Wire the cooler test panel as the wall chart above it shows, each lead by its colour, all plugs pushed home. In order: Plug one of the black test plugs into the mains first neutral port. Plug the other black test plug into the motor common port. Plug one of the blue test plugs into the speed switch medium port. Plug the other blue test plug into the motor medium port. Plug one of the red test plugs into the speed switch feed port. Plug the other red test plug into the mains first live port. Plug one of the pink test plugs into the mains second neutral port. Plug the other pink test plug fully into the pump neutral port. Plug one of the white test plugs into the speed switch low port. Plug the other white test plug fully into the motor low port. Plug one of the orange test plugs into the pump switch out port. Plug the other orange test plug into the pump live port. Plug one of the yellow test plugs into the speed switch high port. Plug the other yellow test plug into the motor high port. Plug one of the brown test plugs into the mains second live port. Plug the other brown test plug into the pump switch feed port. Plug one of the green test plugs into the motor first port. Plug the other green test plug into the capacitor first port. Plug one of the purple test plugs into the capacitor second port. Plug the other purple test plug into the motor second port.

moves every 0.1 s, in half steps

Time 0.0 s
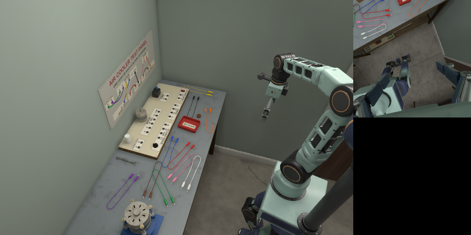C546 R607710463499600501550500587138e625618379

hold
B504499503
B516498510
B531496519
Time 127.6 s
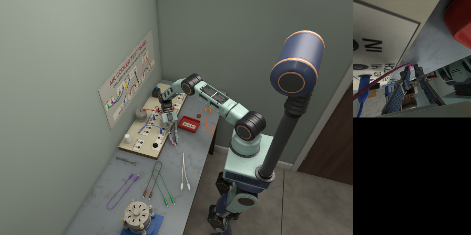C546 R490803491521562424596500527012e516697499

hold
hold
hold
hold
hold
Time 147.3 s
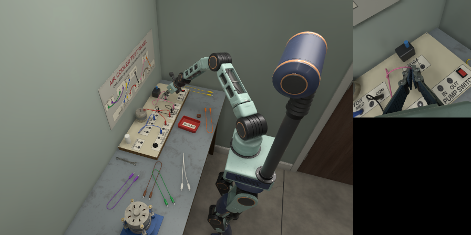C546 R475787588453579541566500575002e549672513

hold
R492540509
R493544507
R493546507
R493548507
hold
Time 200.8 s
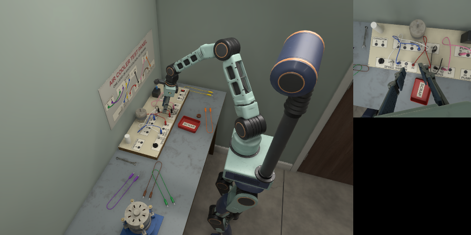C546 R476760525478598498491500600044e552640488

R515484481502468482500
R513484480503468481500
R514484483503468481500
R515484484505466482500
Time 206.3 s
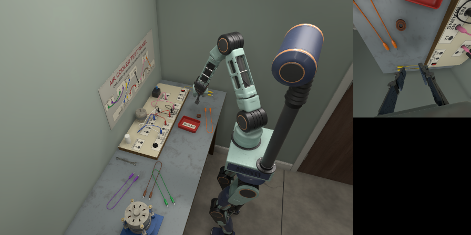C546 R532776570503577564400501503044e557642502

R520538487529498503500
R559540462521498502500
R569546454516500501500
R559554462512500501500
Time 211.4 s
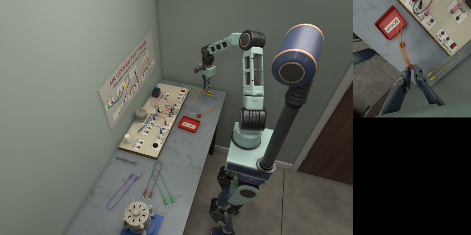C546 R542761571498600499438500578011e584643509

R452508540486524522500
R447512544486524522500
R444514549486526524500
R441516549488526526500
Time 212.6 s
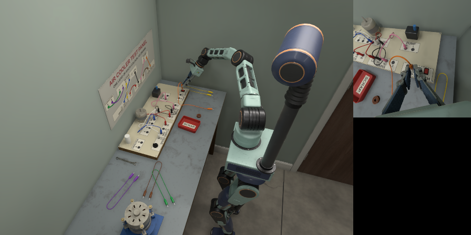C546 R507778600444582491485501599011e585685534

R486564510501510510500
R492550504501506506500
R497526501
R498508499
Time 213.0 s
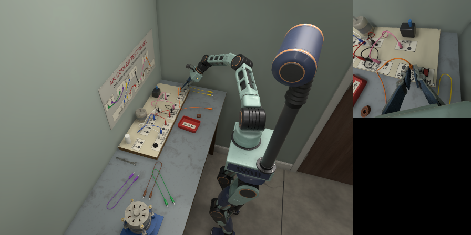C546 R506787601440580493489500599011e585693536

R500500500500500500500
R500500500
R500502500
R499508502501500503500
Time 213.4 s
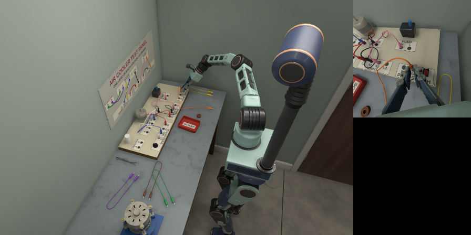C546 R506787601440580493489500599011e585693536

R496516502502500504500
R499516502
R500512500
R500510500
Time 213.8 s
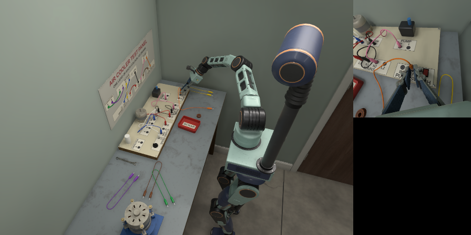C546 R505790601439579494489499599011e586695536

R500510500
R500508500
hold
hold
R500512500
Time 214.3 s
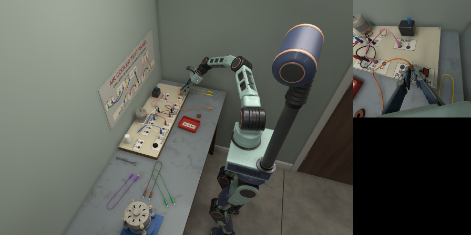C546 R505791601439579494489499599011e586696536

R502518501
R502522501
R504522501
R504526501
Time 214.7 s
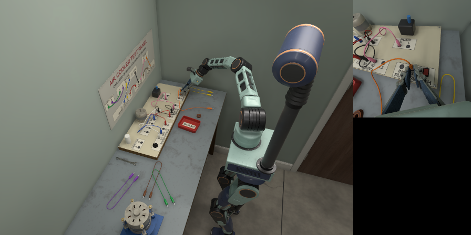C546 R505793601438578494489499599011e586698537

R504528501
R504528501
R504526501
hold
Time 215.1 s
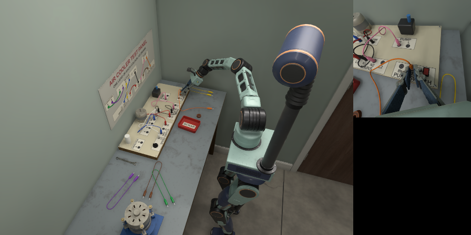C546 R506794601437578494489499599011e586700537

hold
R502526501
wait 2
R503524502
R502516501
R500506500
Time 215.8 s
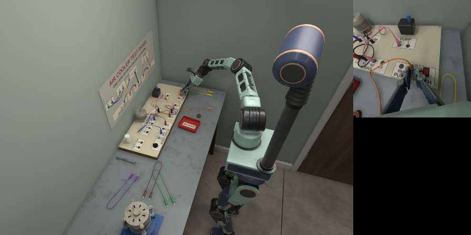C546 R505794601437578494489499599011e586699537

R500502500
R500498500
hold
hold
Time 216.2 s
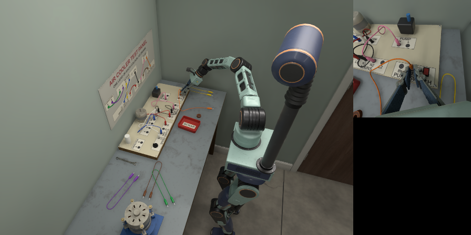C546 R505794601439579494489499599011e586698537

R500498500500500500511
hold
hold
hold
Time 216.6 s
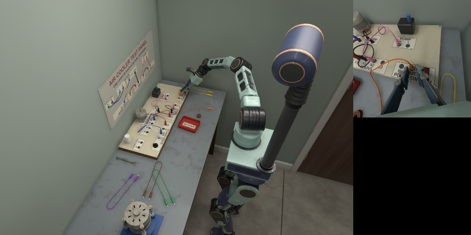C546 R505793601439579494489499599022e586698537

R503488502
R511464502
R516442501
R522428500
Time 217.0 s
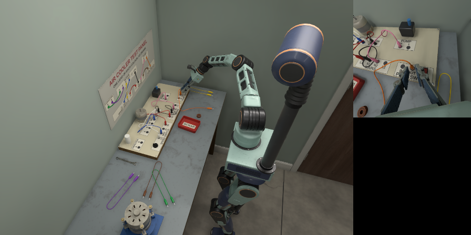C546 R507786601439579494489499599022e588692536

R527430496500502493500
R530440487501504481500e503424481
R531458475500504471500
R532476471502506465500
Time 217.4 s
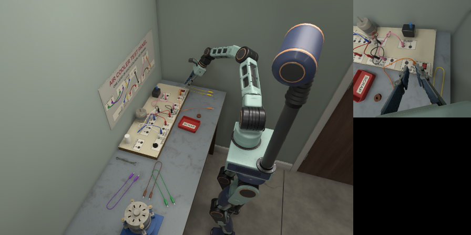C546 R514773599449586496492499600022e588676531

R530488469501506462522
R532494471499506461500
R532498471499506461500
R534502470501506462500
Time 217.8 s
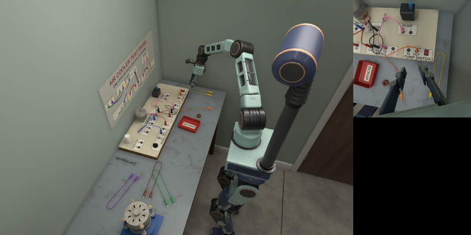C546 R521772592474597499497500600044e578663525

R534508470501506462500
R537512469499506461500
R536514471498506460500
R536516471499508461500
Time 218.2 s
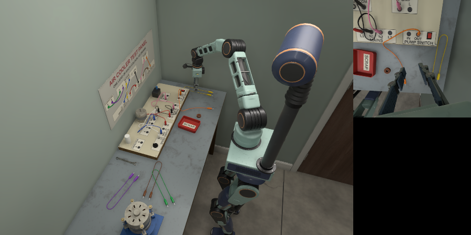C546 R528774586502600500502500600044e566659521

R538518472499508461500
R539518471498506460500
R539520471497506462500
R539522471497506462500
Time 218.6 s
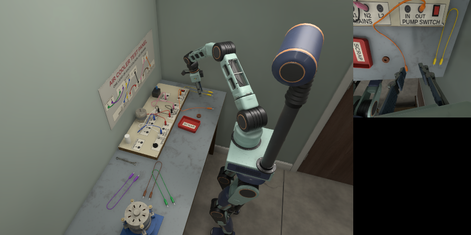C546 R537777579530595498507500600044e554662518

R539524471497508462500
R539524471497508462500
R538522472495506463500
R538522472495506463500
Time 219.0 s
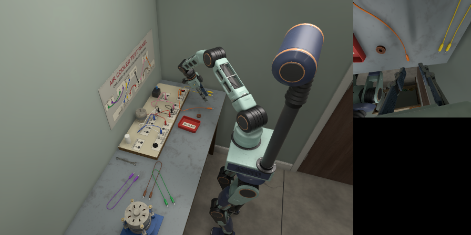C546 R545782573555583493513500599044e543671518

R534530474495506463500
R526542479494506465500
R516546487493506471500
R510546492496504478500
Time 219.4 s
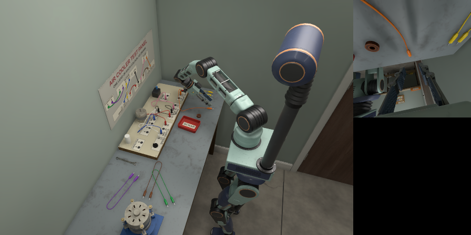C546 R551790568573567486518500598044e535688520

R505532496499502487500
R501514498
hold
R500500500500500500500
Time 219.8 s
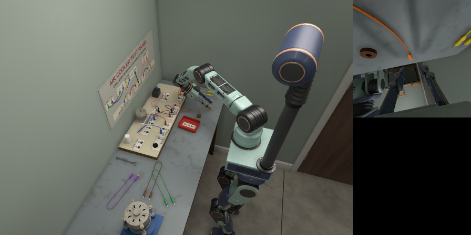C546 R551795568577562485519500598044e533696520

hold
hold
R495512504500498500478
R490526508498494499500
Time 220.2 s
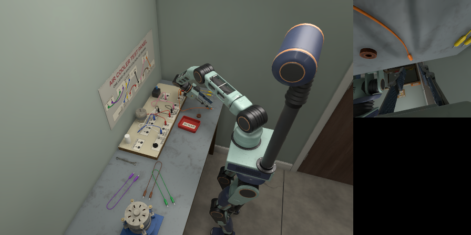C546 R551795568577562486518500598042e533697520

R491532506498494499500
R495530504500496500500
R498526503
R499520502
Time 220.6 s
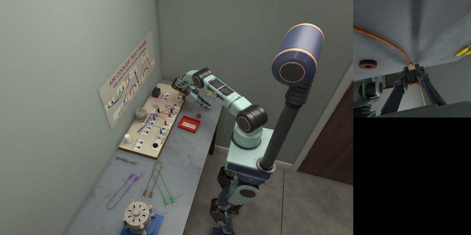C546 R550802569578561488515501599022e532704520

R500512500
hold
hold
R500504500500500500478
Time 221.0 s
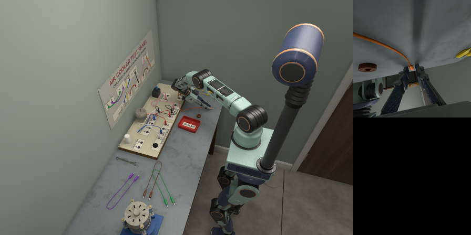C546 R550803569578561488515500599022e532705520

hold
hold
hold
hold
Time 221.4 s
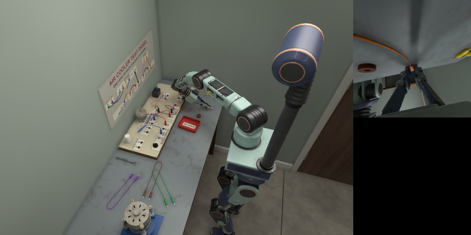C546 R550803570578561488515500599011e532705520

hold
hold
hold
R499478497499500502500
R496450499
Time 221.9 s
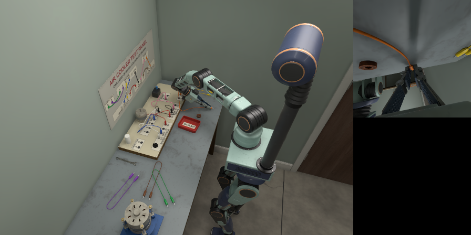C546 R549800569578561488515500599011e532703520

R483426508502502508500
R468420515502504516500
R450428525504504527500e526434505
R435446529505506532500
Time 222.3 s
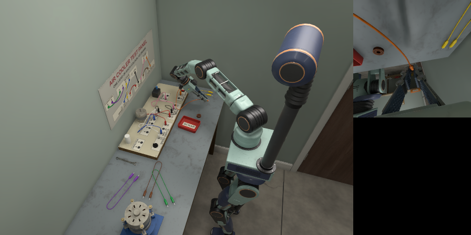C546 R541784573567573488517500599011e535688520

R430456533506506535500
R427462533507506536500
R429466535509506537500
R431472531509506537500
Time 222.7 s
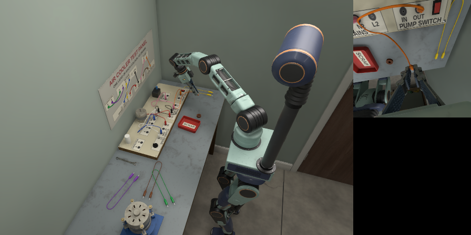C546 R525776580545589490522500598011e539681520

R435476526508508539500
R437478526509508537500
R441482523510508535500
R442486522510508535500
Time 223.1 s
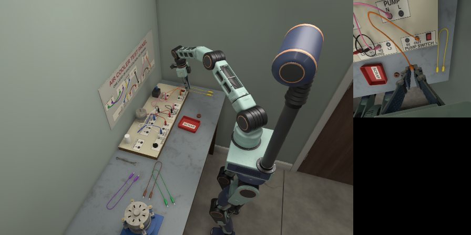C546 R512772586519598494527500596011e545675521

R446490520511508538500
R449494519512508537500
R451496516512510537500
R452498514512510537500
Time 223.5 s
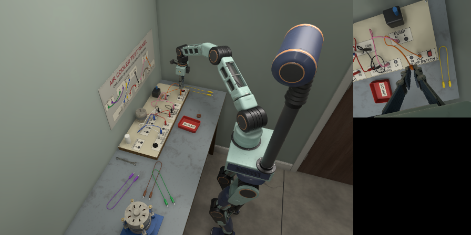C546 R501770590492600503534500594011e552668521

R452498514513508535500
R451498516513508535500
R451498516513510535500
R454500515516510534500
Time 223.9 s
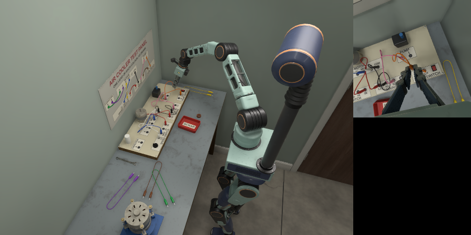C546 R490770593468594514540501592011e559664521

R454510515516508534500
R455528513515508532500
R466554511511508527500
R476570508508506520500
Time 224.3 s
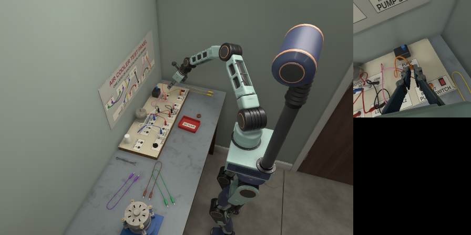C546 R482778596450583525545501589011e565667525

R483566503506502513500
R489552502504502508500
R497528501
hold
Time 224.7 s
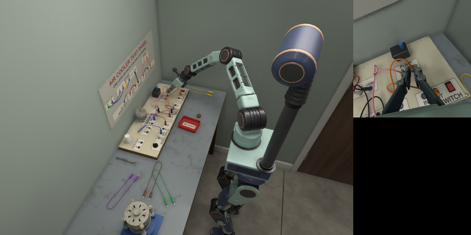C546 R480787597446580528547501588011e567676529

hold
R500508500499500502500
R499516502497500505500
R499518502
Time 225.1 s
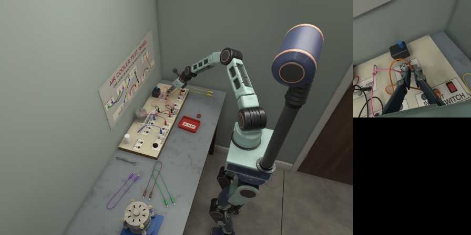C546 R480789597445579527547503588011e568678530

R500514500
R500512500
R501510498
R500508500
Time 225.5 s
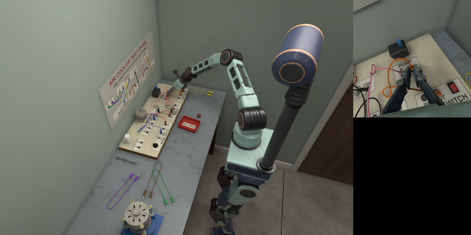C546 R480791597445579527547503588011e569680531

hold
hold
hold
R501510498
R501518498
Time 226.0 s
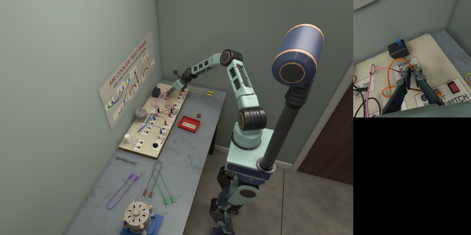C546 R480792597445579527547503588011e569681532

R504522498
R504520498
R504524498
R505528496
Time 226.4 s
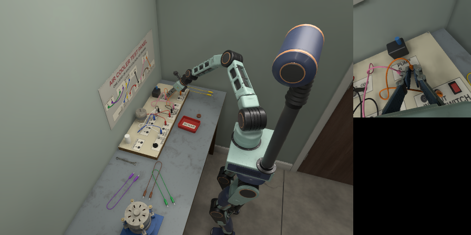C546 R480794597444578527547502588011e570683532

R505526496
R505526496
R504528498
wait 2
R503528499
hold
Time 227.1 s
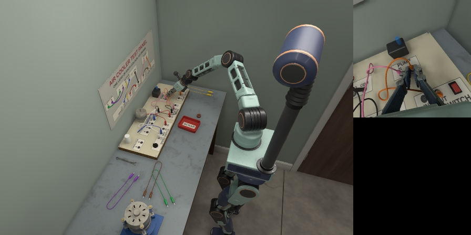C546 R480794597443577528546502589011e570684533

R504526498
R503516499
R501508498
R500502500
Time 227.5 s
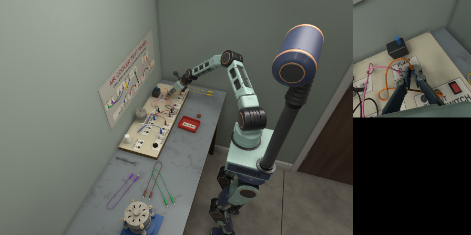C546 R480794597444578527547503588011e570683532

R500500500
hold
hold
R500500500498500499511
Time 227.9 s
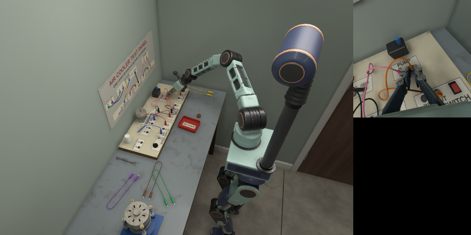C546 R480794597445579527547503588011e569682532

hold
hold
hold
R504486498
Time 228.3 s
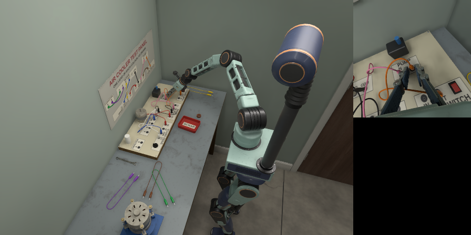C546 R480794596445579526547503588022e568682532

R511466495
R516444491
R519434489
R524428485498498496500
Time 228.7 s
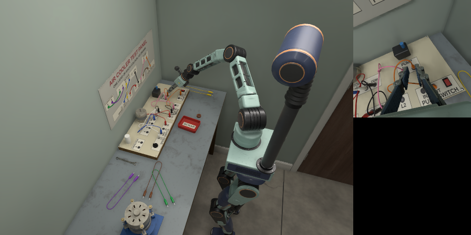C546 R484781594445579526547503588022e572673529

R538432479496498492500
R549446470492498483500
R560470460490498472500
R561484454487498465522
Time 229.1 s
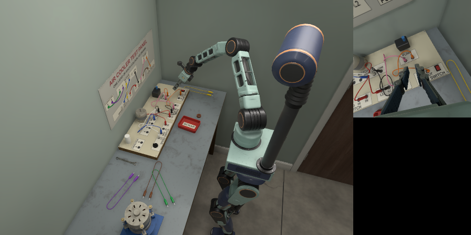C546 R495771587457588521546501589022e571658521

R566488455486498464500
R568490456484498466500
R564494454484498466500
R558500452483498465500
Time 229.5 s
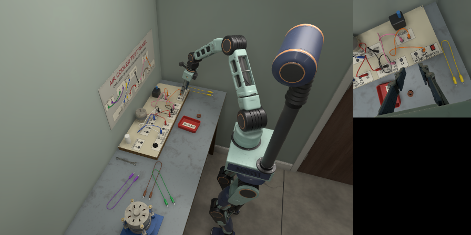C546 R509769577480597510545500589044e565649513

R553506453482498466500
R551512452483496467500
R549516451485496468500
R542518451485496468500
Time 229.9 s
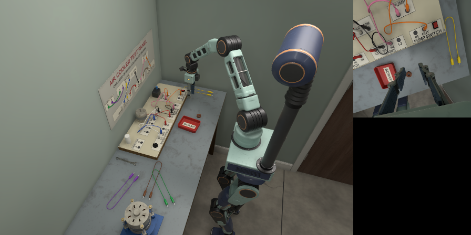C546 R520771567503600498543500590044e558649510

R540522450485496468500e470516502
R538526451487494470500
R536528449487494470500
R532528449488494471500
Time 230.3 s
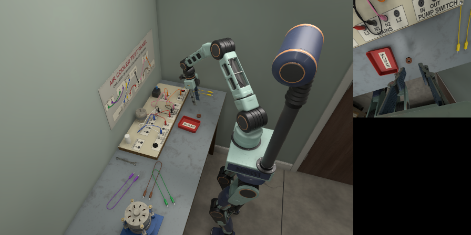C546 R528777556526596489539500592044e551652510

R530530451488496471500
R526528457491496475500
R519522467493496481500
R512512479493498488500
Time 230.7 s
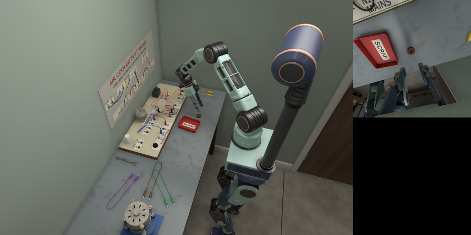C546 R533782547542590484536499593044e544657510

R506504492
R501502498
hold
hold
B500499500
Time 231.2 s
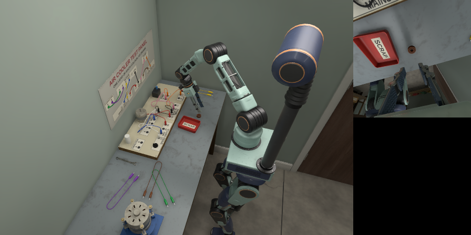C546 R533782547542589483537500593044e543659510

B500496500
B500491500
B500486500
B500482500
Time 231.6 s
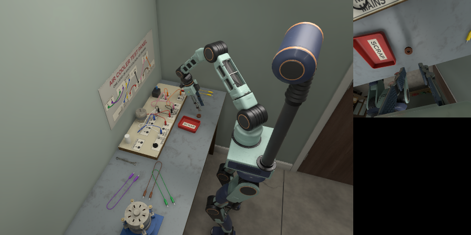C546 R535782551542589483537500593044e544659514

B500478500
B500474500
B500470500
B499468500
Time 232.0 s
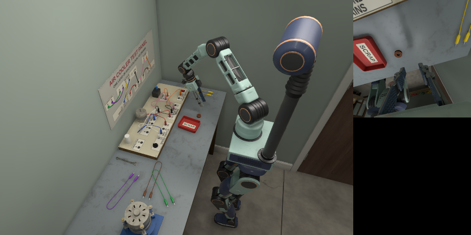C546 R538782562542589483537500593044e548659524

B499466500
B500464500
B500463500
B500462500
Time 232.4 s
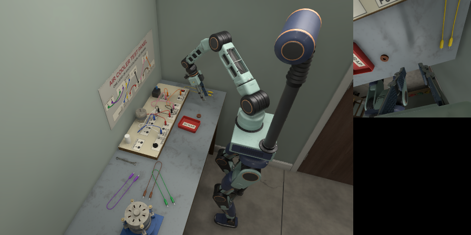C546 R543782577542589483537500593044e553659539

B500463500
B500464500
B500466500
B499468500
